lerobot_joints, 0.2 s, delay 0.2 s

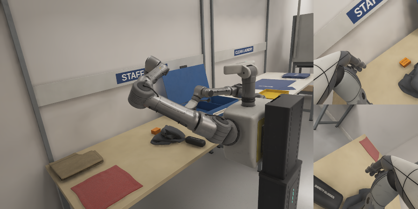R joints 68 64 -52 132 94 -55 -15, 527 -78 985, 22 10 -97, -5 99 9, 104, tips 9 -10 133, 25 112 135, 6 113 135, -11 113 131. L joints 114 66 -77 106 90 -84 66, 651 176 1230, 0 0 -100, -100 0 0, 104, tips 9 10 133, 25 -112 135, 7 -113 135, -11 -113 131. Torso joints 621. Base. Camera -392 976 1549, 73 -61 -29, -66 -74 -11
{"right_j1.pos": 68.4, "right_j2.pos": 64.5, "right_j3.pos": -51.6, "right_j4.pos": 131.8, "right_j5.pos": 93.8, "right_j6.pos": -55.1, "right_j7.pos": -15.0, "right_grip.pos": 100, "right_thumb_x.pos": 8.8, "right_thumb_y.pos": -10.0, "right_thumb_z.pos": 133.1, "right_index_x.pos": 24.9, "right_index_y.pos": 112.3, "right_index_z.pos": 134.9, "right_middle_x.pos": 6.5, "right_middle_y.pos": 112.8, "right_middle_z.pos": 135.3, "right_ring_x.pos": -11.3, "right_ring_y.pos": 113.2, "right_ring_z.pos": 131.3, "left_j1.pos": 114.3, "left_j2.pos": 66.1, "left_j3.pos": -77.0, "left_j4.pos": 105.6, "left_j5.pos": 89.6, "left_j6.pos": -83.5, "left_j7.pos": 65.7, "left_grip.pos": 100, "left_thumb_x.pos": 8.8, "left_thumb_y.pos": 10.0, "left_thumb_z.pos": 133.1, "left_index_x.pos": 24.9, "left_index_y.pos": -112.5, "left_index_z.pos": 134.8, "left_middle_x.pos": 6.5, "left_middle_y.pos": -112.6, "left_middle_z.pos": 135.3, "left_ring_x.pos": -11.3, "left_ring_y.pos": -113.2, "left_ring_z.pos": 131.3, "t1.pos": 621.2, "forward.pos": 0.0, "left.pos": 0.0, "turn_left.pos": 0.0}

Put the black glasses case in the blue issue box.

{"right_j1.pos": 66.0, "right_j2.pos": 62.1, "right_j3.pos": -46.7, "right_j4.pos": 132.2, "right_j5.pos": 103.9, "right_j6.pos": -66.1, "right_j7.pos": -13.9, "right_grip.pos": 100, "right_thumb_x.pos": 8.8, "right_thumb_y.pos": -9.9, "right_thumb_z.pos": 133.1, "right_index_x.pos": 24.9, "right_index_y.pos": 112.2, "right_index_z.pos": 134.9, "right_middle_x.pos": 6.5, "right_middle_y.pos": 112.7, "right_middle_z.pos": 135.4, "right_ring_x.pos": -11.4, "right_ring_y.pos": 113.0, "right_ring_z.pos": 131.4, "left_j1.pos": 114.1, "left_j2.pos": 66.2, "left_j3.pos": -77.1, "left_j4.pos": 106.0, "left_j5.pos": 89.3, "left_j6.pos": -83.3, "left_j7.pos": 65.9, "left_grip.pos": 100, "left_thumb_x.pos": 8.8, "left_thumb_y.pos": 10.0, "left_thumb_z.pos": 133.1, "left_index_x.pos": 24.9, "left_index_y.pos": -112.5, "left_index_z.pos": 134.8, "left_middle_x.pos": 6.5, "left_middle_y.pos": -112.6, "left_middle_z.pos": 135.3, "left_ring_x.pos": -11.3, "left_ring_y.pos": -113.2, "left_ring_z.pos": 131.3, "t1.pos": 624.6, "forward.pos": 0.1, "left.pos": 0.2, "turn_left.pos": 0.0}
